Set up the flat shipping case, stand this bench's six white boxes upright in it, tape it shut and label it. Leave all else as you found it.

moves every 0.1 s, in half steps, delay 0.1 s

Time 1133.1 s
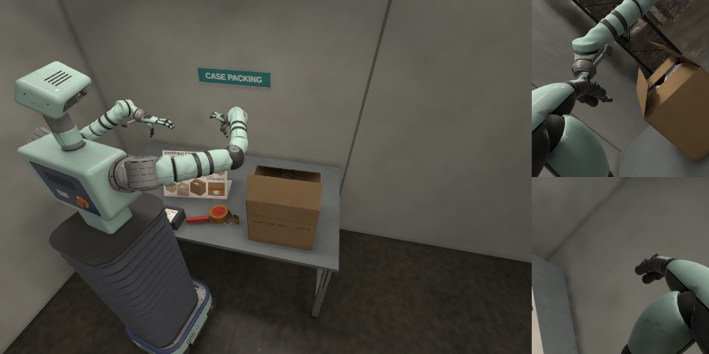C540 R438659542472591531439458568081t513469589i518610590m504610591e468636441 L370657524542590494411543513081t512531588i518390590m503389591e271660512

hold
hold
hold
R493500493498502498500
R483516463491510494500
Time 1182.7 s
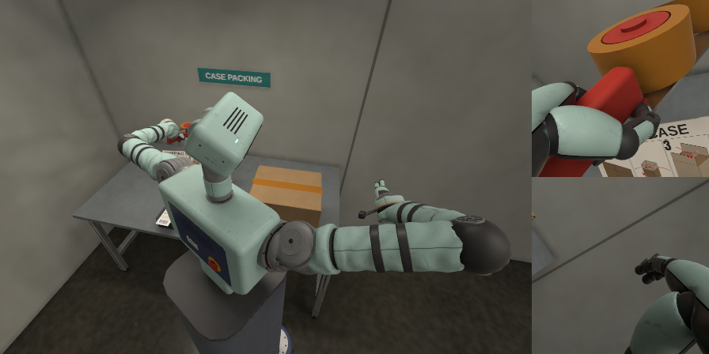C540 R601660405528590532515463592081t513469589i518610589m503610591e585586309 L382688552519597517545507411000t546456586i517464573m504471567e370629452

L500492498t474474479 B497503498
L500492498502500498500t474476481 B493506495
Lt475475480m502491474 B489509492
R493494495 L493494495t475475479 B486513490
Lt474474479 B482516487
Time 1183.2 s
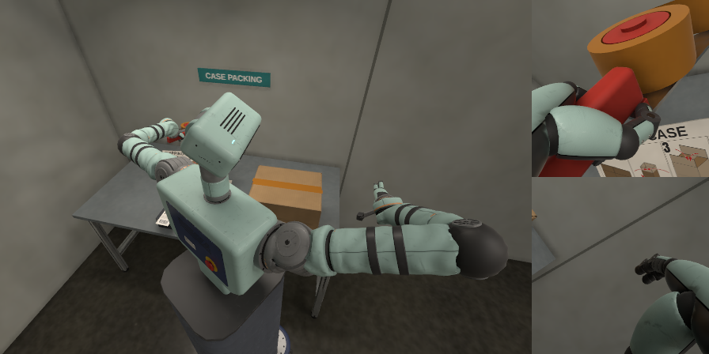C540 R598660402529591531517463591081t513469589i518610589m503610591e578586306 L381688553520597516543507410000t546456586i517464573m504471567e366629454

Lt475475480 B479519484
Lt475476480 B476522482
Lt474474479 B472525480
Lt474476481 B469527478
Lt475475480 B467530475
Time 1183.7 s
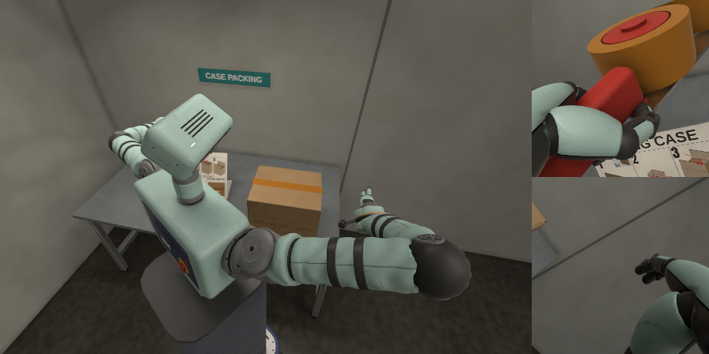C540 R582660392531591529523463590081t513469589i518610589m503610591e554586297 L376688557521597515537507407000t546456586i517464573m504471567e354629460

Lt475475479 B464534473
Lt474474479 B461536472
Lt475475480 B458538470
Lt475476480 B456540468
Lt474474478 B455542466
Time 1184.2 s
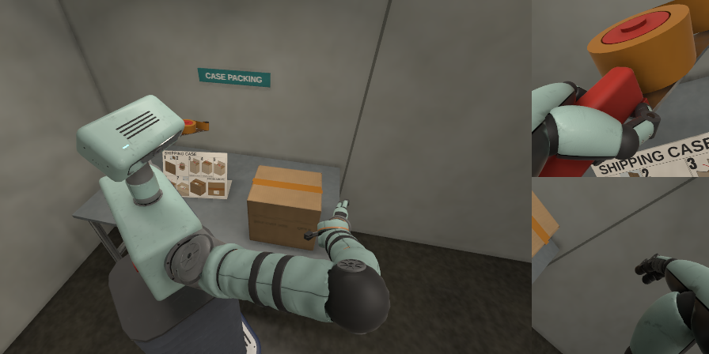C540 R555660378534590526533463587081t513469589i518610589m503610591e516586286 L369688565522597513527507404000t546456586i517464573m504471567e336629471

Lt474476481 B453544465
Lt475475480i497499469 B452545464
Lt475475479 B450547462
Lt474474479 B448548461
Lt475475480 B448549461
